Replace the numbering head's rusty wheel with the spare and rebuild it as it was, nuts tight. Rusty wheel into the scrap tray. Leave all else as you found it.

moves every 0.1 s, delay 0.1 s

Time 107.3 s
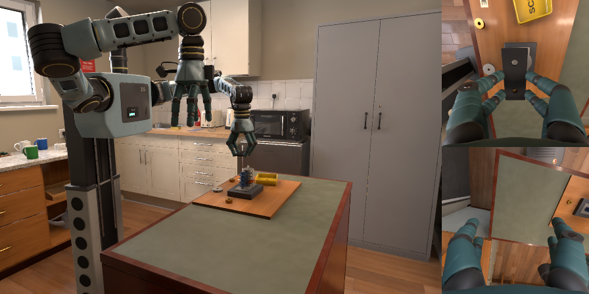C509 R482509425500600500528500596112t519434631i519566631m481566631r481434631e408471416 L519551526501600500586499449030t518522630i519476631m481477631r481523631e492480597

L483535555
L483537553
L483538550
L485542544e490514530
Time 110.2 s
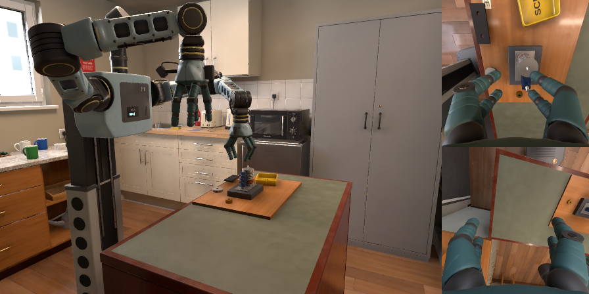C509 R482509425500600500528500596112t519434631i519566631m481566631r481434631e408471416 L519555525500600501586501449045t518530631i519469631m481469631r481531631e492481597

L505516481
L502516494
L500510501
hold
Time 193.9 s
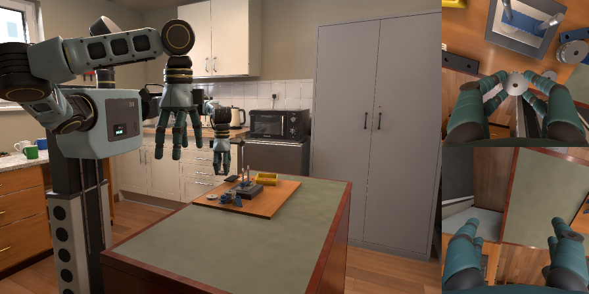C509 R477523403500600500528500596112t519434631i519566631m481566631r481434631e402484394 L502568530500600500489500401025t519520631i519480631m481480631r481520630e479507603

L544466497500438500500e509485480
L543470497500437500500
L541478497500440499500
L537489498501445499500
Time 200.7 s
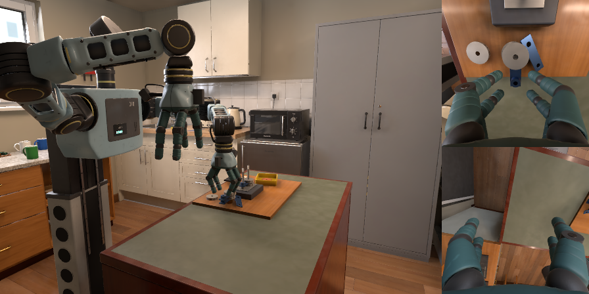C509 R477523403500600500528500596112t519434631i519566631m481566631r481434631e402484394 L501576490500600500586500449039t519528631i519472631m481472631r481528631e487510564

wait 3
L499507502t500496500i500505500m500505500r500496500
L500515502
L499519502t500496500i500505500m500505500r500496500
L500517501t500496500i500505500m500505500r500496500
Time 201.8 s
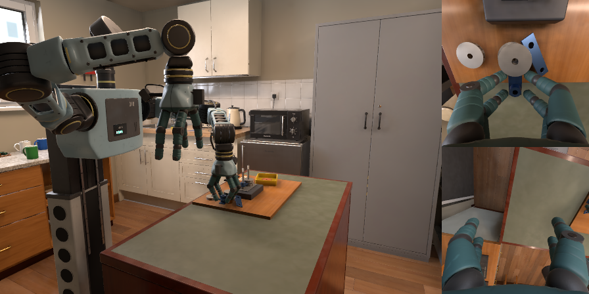C509 R477523403500600500528500596112t519434631i519566631m481566631r481434631e402484394 L502583490500600500586500449023t519520631i519481631m481481631r481521631e487513564

Lt500496500i500505500m500505500r500496500
Lt500501500i500501500m500501500r500501500
Lt500496499i500508497m500508497r500492498
Lt500490496i500516493m500516493r500484494
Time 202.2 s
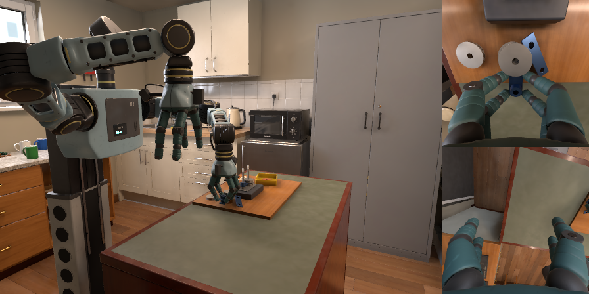C509 R477523403500600500528500596112t519434631i519566631m481566631r481434631e402484394 L501582490500600500586500449020t519519631i519482632m481483632r481520631e487513564

Lt500486494i500521490m500521490r500478491
Lm500519491
Lt500488495
hold
L499498502r500481492
L499497502
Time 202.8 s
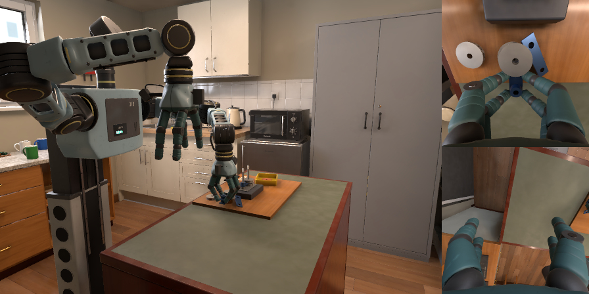C509 R477523403500600500528500596112t519434631i519566631m481566631r481434631e402484394 L501583490500600500586500449017t519517630i519484631m481485630r481518631e487513564

L499496501
hold
hold
hold
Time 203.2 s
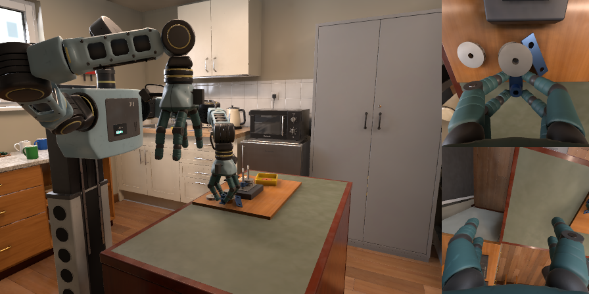C509 R477523403500600500528500596112t519434631i519566631m481566631r481434631e402484394 L501582490499600500586500449017t519517630i519484631m481485630r481518630e487513564

L500493502
L500485502
L502470505
L505458510
L512451521
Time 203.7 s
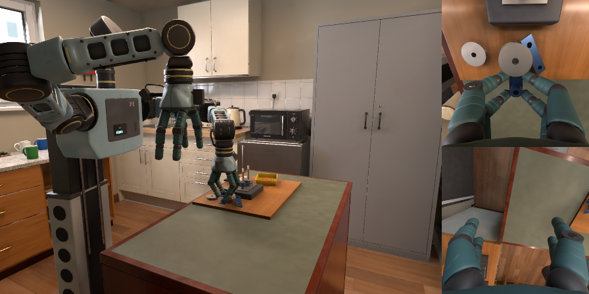C509 R477523403500600500528500596112t519434631i519566631m481566631r481434631e402484394 L502578490500600500586500449017t519517630i519484631m481485630r481518630e487511565

L519451531
L525457540e498478531
L529463545
L531469548
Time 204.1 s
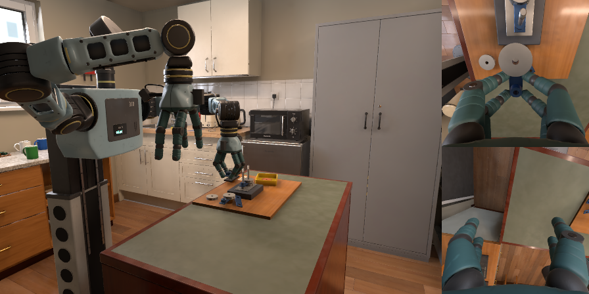C509 R477523403500600500528500596112t519434631i519566631m481566631r481434631e402484394 L507562498500600499586500449017t519517630i519484631m481485630r481518630e487504573

L530475548501501500500
L525492540
L519509531
L511520518
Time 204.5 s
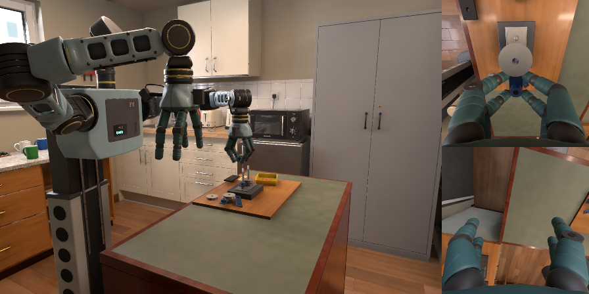C509 R477523403500600500528500596112t519434631i519566631m481566631r481434631e402484394 L518554514499600500586500449017t519517630i519484631m481485630r481518630e486500584

L505522509
L500515503
L499508501
hold
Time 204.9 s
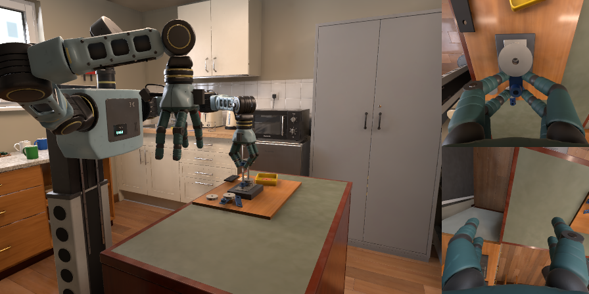C509 R477523403500600500528500596112t519434631i519566631m481566631r481434631e402484394 L521561518499600500586501449017t519517630i519484631m481485630r481518630e486504586

hold
hold
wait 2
L498500500
hold
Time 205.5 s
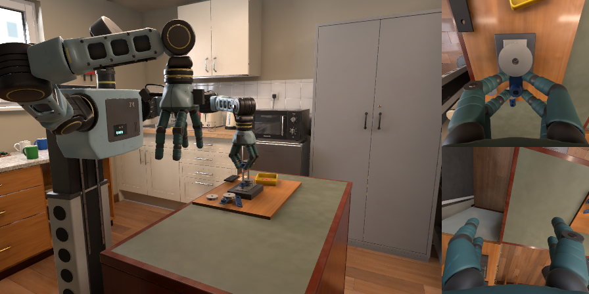C509 R477523403500600500528500596112t519434631i519566631m481566631r481434631e402484394 L521561518500600500586500449017t519517630i519484631m481485630r481518630e486504586

L498501500
L498501501
L498503501t500489496r500480491
L499504501
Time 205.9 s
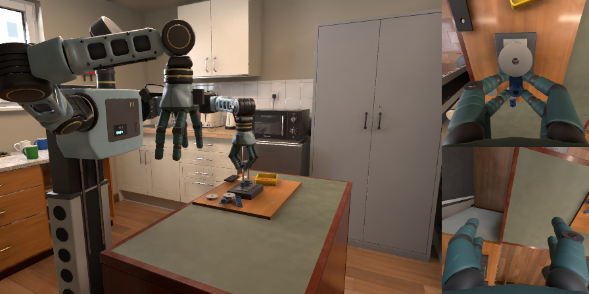C509 R477523403500600500528500596112t519434631i519566631m481566631r481434631e402484394 L521562518500600500586500449017t519517630i519484631m481485630r481518630e486504586

L499506501
L499507501
L499509500
L499509500
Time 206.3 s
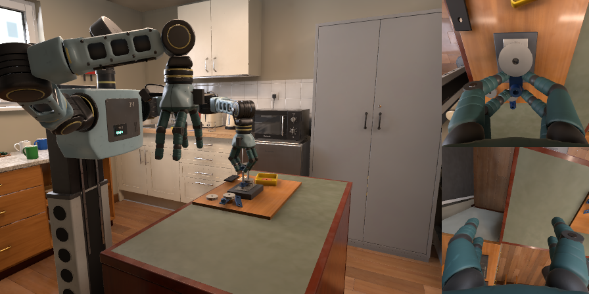C509 R477523403500600500528500596112t519434631i519566631m481566631r481434631e402484394 L521564518499600500586501449017t519517630i519484631m481485630r481517630e486505586

L499507501
L499503501
hold
hold
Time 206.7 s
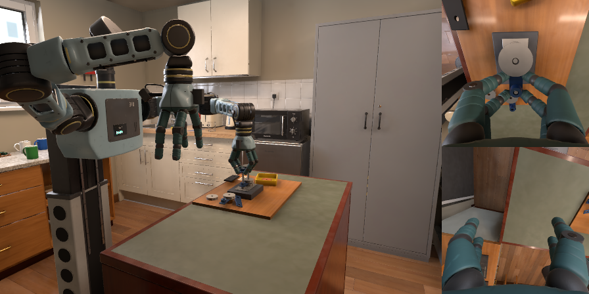C509 R477523403500600500528500596112t519434631i519566631m481566631r481434631e402484394 L521566518500600500586500449016t519517630i519484630m481485630r481517630e486506586

hold
L499501502
hold
L499500502500499500500
L498500502
L498500500
L498500499500501500500
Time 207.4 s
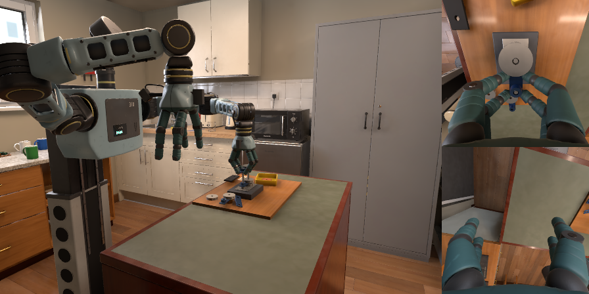C509 R477523403500600500528500596112t519434631i519566631m481566631r481434631e402484394 L521566518500600500586500449016t519517630i519484630m481485630r481517630e486506586

L500500499500502500500
L501500500
L500500502
hold
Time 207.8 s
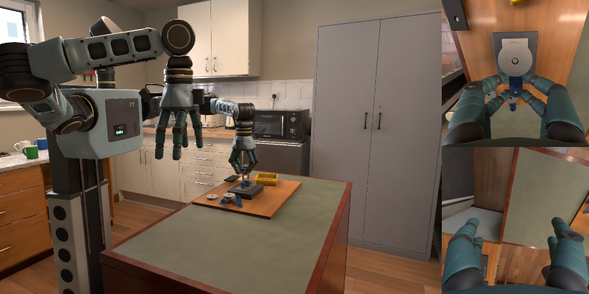C509 R477523403500600500528500596112t519434631i519566631m481566631r481434631e402484394 L521566518500600500585500448017t519517630i519484630m481485630r481517630e486506586

L499501502500499500500
L499502501
hold
hold
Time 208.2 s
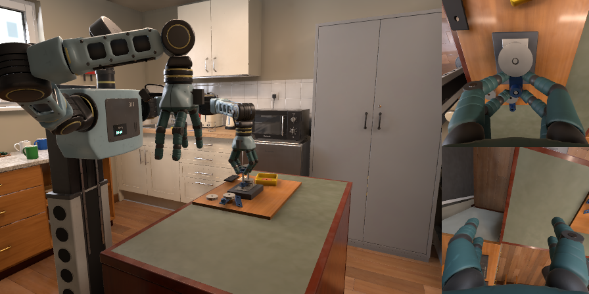C509 R477523403500600500528500596112t519434631i519566631m481566631r481434631e402484394 L521566518500600500586500449016t519517630i519484630m481485630r481517630e486506586

L498501502
L498500503500499500500
L497500502
L497500500
L498499498500501500500
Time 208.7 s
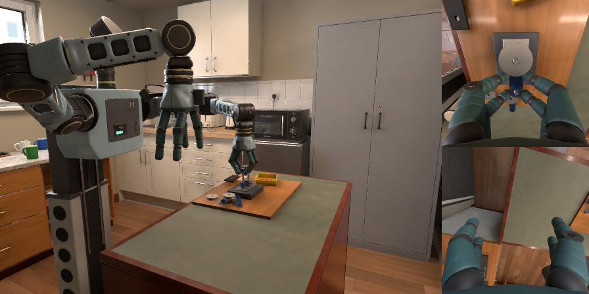C509 R477523403500600500528500596112t519434631i519566631m481566631r481434631e402484394 L521567518500600500586500450017t519517630i519484630m481485630r481518630e486506586

L500498498500503500500
L501498500
L502498502
L500499503500499499500
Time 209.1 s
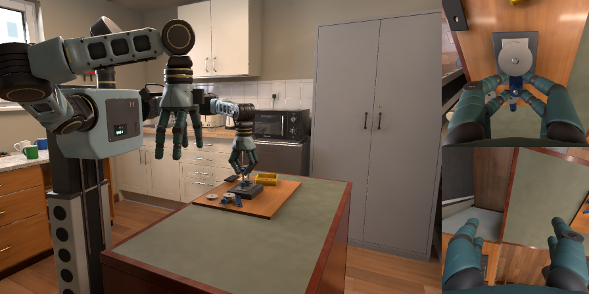C509 R477523403500600500528500596112t519434631i519566631m481566631r481434631e402484394 L521566518499600500585501448017t519517630i519484630m481485630r481518630e486506586

L498499503500498499500
L498500501
L498500500500500500500
hold
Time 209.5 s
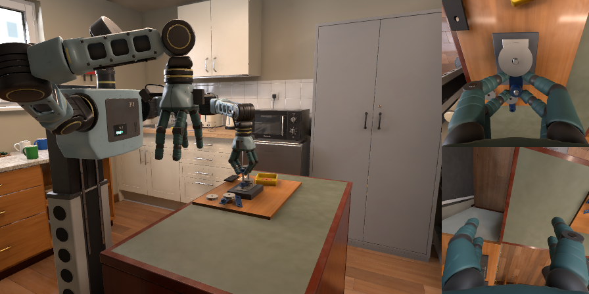C509 R477523403500600500528500596112t519434631i519566631m481566631r481434631e402484394 L521567518500600500586500449017t519517630i519484630m481485630r481517630e486506586

L499499500
L499499500
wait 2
L499506501
L499514501
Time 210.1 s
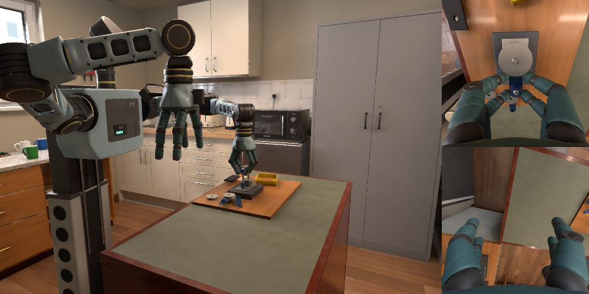C509 R477523403500600500528500596112t519434631i519566631m481566631r481434631e402484394 L521567518500600500586500448017t519517630i519484630m481485630r481517630e486506586

L499522501
L499524501
L499520501
L499513501
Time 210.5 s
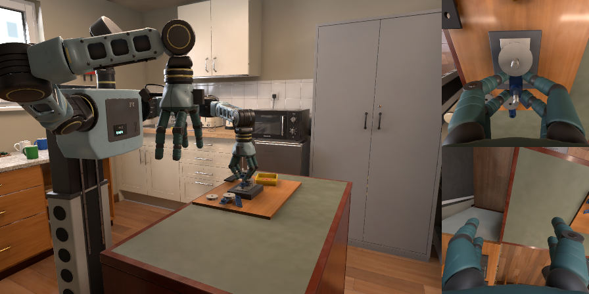C509 R477523403500600500528500596112t519434631i519566631m481566631r481434631e402484394 L521574518499600500586500448017t519517630i519484630m481485630r481517630e486510585

hold
hold
hold
L499500501t500491497i500515494m500515494r500484494
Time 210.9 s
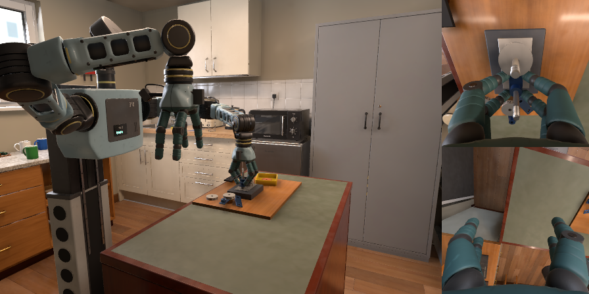C509 R477523403500600500528500596112t519434631i519566631m481566631r481434631e402484394 L521576518500600500586500448019t519518630i519483630m481484631r481519630e486510585

Lt500497499i500505498m500505498r500495498
Lt500501500i500499500m500499500r500501500
Lt500503500i500497500m500497500r500503500
Lt500504500i500497500m500497500r500503500
hold
Lt500501500i500497500m500497500
Lt500501500i500497500m500496500r500501500
L499498500r500501500
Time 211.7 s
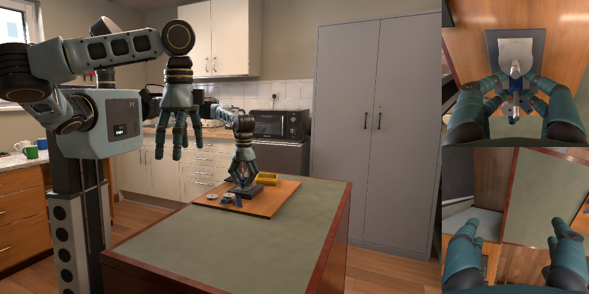C509 R477523403500600500528500596112t519434631i519566631m481566631r481434631e402484394 L521577518500600500586500448025t519521630i519480631m481481631r481521630e486510585

L499492500i500498500
L499484501t500501501r500501501
L499472501
L499462501m500499500
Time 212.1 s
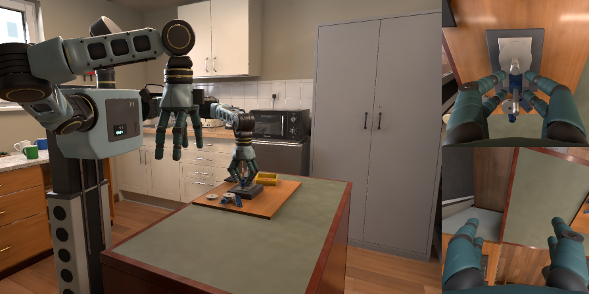C509 R477523403500600500528500596112t519434631i519566631m481566631r481434631e402484394 L521575518500600500586500448028t519522630i519478631m481478631r481522631e486509585

L499455501
L499453499500499500500
L498459491500495500500
L496470481500490500500e503485481
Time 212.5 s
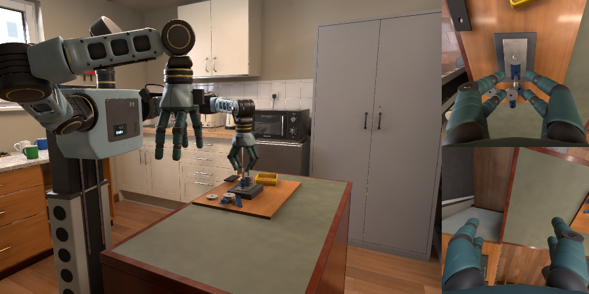C509 R477523403500600500528500596112t519434631i519566631m481566631r481434631e402484394 L521561518500600500586500449029t519523631i519477631m481477631r481523631e486504586

L493495468500484500500e505493471
L492519457500479500500
L491536451500476500500
L490544449500475500500
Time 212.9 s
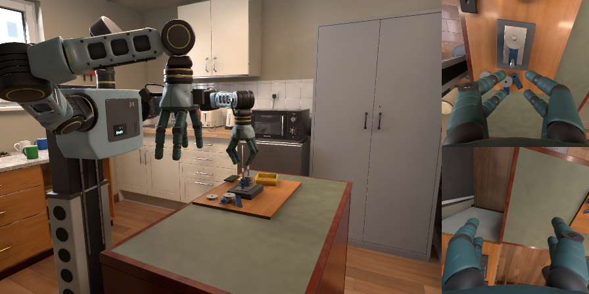C509 R477523403500600500528500596112t519434631i519566631m481566631r481434631e402484394 L519556508500600500593500463029t519523631i519477631m481477631r481523631e487501578

L490546450499475500500
L490545453499476500500
L492539463499480499500
L494531474499486499500
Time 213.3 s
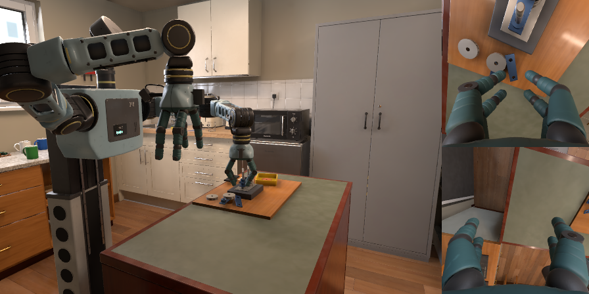C509 R477523403500600500528500596112t519434631i519566631m481566631r481434631e402484394 L516571491499600500600501491029t519523631i519477631m481477631r481523631e487508562

L496520487499492499500
L498510495
hold
hold
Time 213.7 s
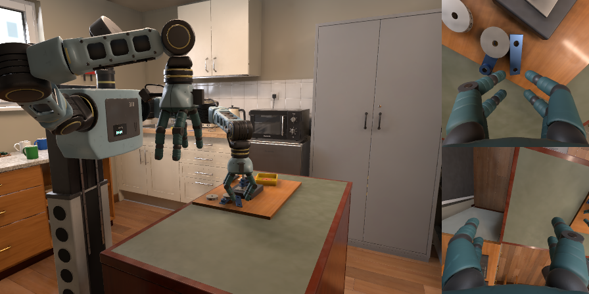C509 R477523403500600500528500596112t519434631i519566631m481566631r481434631e402484394 L515580484500600500600500504029t519523631i519477631m481477631r481523631e486512554

L499500501
hold
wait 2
L499504498t500497500i500503500m500503500r500495499
L498510496t500493498i500509498m500510498r500489497
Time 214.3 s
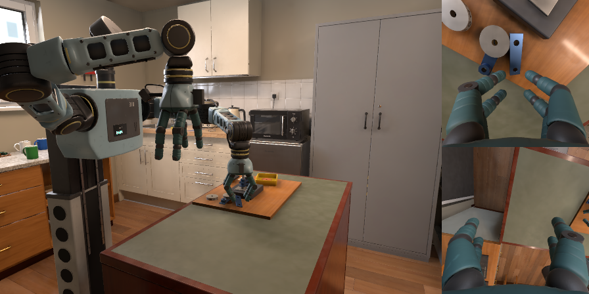C509 R477523403500600500528500596112t519434631i519566631m481566631r481434631e402484394 L515580484500600500600500504029t519523631i519477631m481477631r481523631e486512554

L498516496t500496499i500504499m500504499r500494498
L499518498t500501500i500499500m500499500r500502500
L499515500i500496501m500496501
L499511501
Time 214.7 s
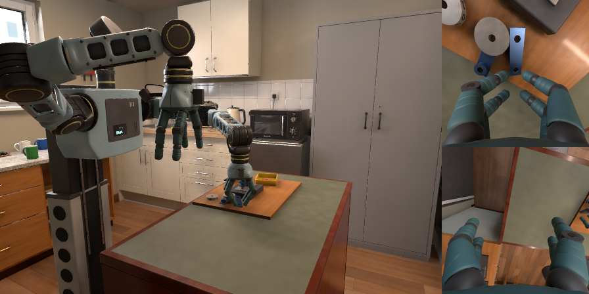C509 R477523403500600500528500596112t519434631i519566631m481566631r481434631e402484394 L515584482500600500600500504020t519518630i519482630m481482630r481516630e485515552

Li500498501
hold
hold
hold
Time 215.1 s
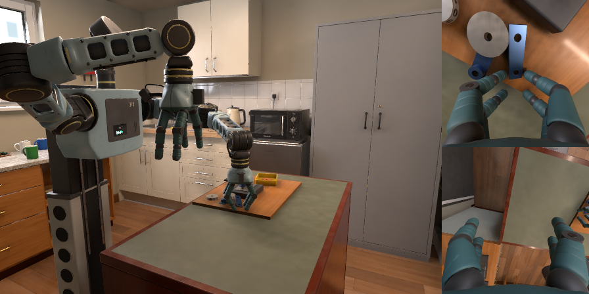C509 R477523403500600500528500596112t519434631i519566631m481566631r481434631e402484394 L514587482500600500600500504026t519521631i519478631m481479631r481521631e485516552

L499500502t500490500i500511500m500510500r500490500
Lt500497499i500505499m500504499r500496499
Lt500497500i500504500m500503500r500497500
L499500501i500500499m500504500r500496500
Lt500501501m500503501r500497501
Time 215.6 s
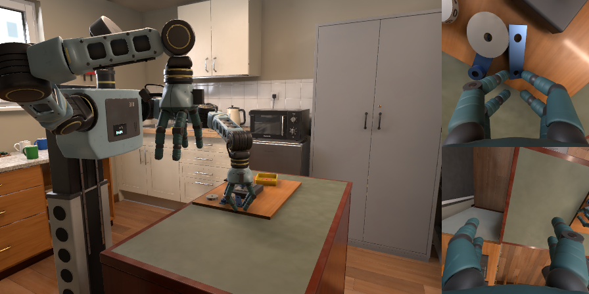C509 R477523403500600500528500596112t519434631i519566631m481566631r481434631e402484394 L514587482500600500600500504019t519517631i519483631m481484630r481516630e485516552

Lm500504501
Lt500499500i500501500m500500499r500501500
Lt500496499i500506499m500504498r500496498
Lt500494498i500509498m500506497r500493497
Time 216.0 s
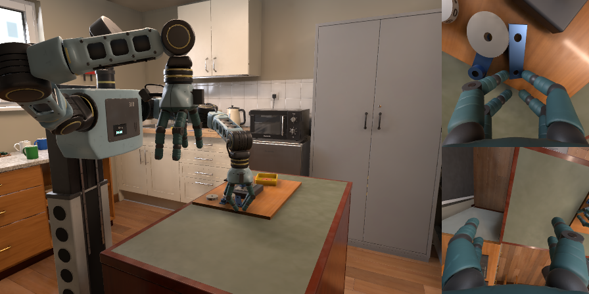C509 R477523403500600500528500596112t519434631i519566631m481566631r481434631e402484394 L514587482500600500600500504019t519517631i519482631m481487631r481514631e485516552

hold
Lt500494498m500505498r500495498
Lm500503499
Li500508497m500503499r500497499
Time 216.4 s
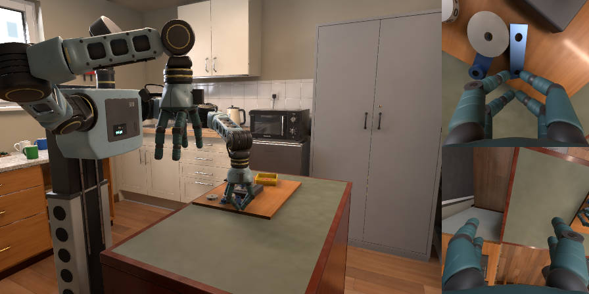C509 R477523403500600500528500596112t519434631i519566631m481566631r481434631e402484394 L514587482500600500600500504012t519513630i519485631m481492628r481507628e485516551

Lt500497499
hold
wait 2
Lt500496499i500509497m500504499r500496499
L501501501500503500500t500495499i500510496m500505498r500495498
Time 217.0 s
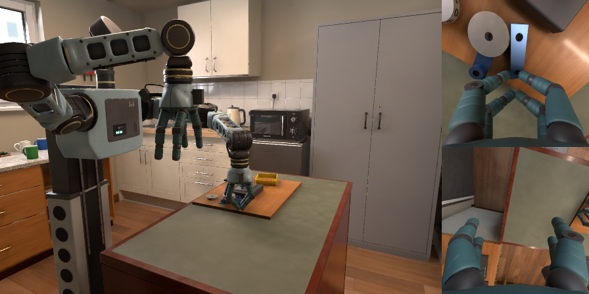C509 R477523403500600500528500596112t519434631i519566631m481566631r481434631e402484394 L514587482500600500600500504011t519512629i519486630m481493628r481507628e485516551

L504500499500508500500i500512496m500506498r500494498
L506500497500513500500
L507500496500518500500
L505500496499521500500t499494497m500506497
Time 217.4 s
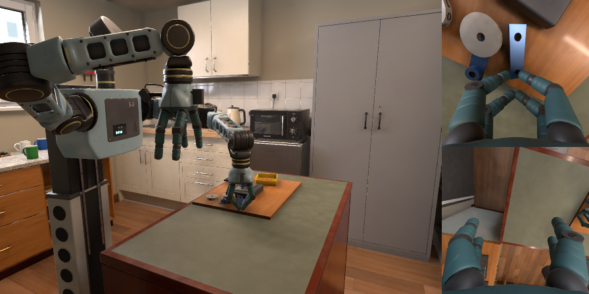C509 R477523403500600500528500596112t519434631i519566631m481566631r481434631e402484394 L516587481500600500600500492010t519512630i519486630m481494629r481506629e484516549

L503500496499522500500
L501500497499523500500
L500500497500523500500
L500500498500523500500
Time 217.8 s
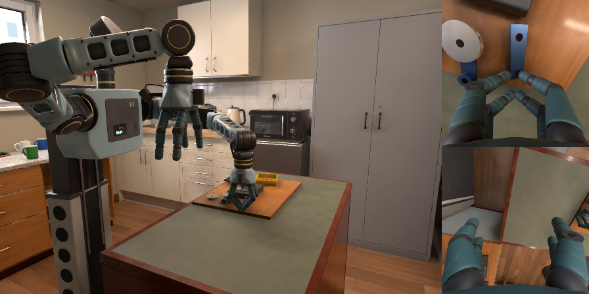C509 R477523403500600500528500596112t519434631i519566631m481566631r481434631e402484394 L517587480499600500594501466010t518512630i519486630m481494628r481506629e483517547

L499500498500523500500
L499500498499523500500
L499500499499523500500
L499500499499522500500
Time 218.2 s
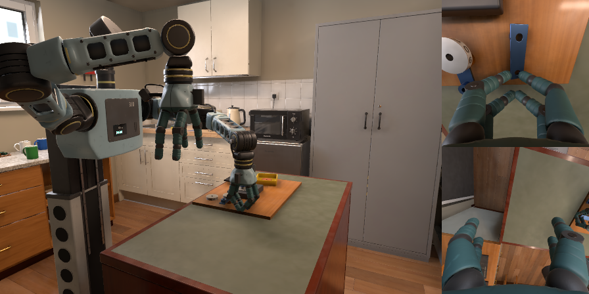C509 R477523403500600500528500596112t519434631i519566631m481566631r481434631e402484394 L517587479499600500584501445010t518512630i519486630m481494628r481506629e483517546

L499500499500521499500
L499500499500517499500
hold
hold
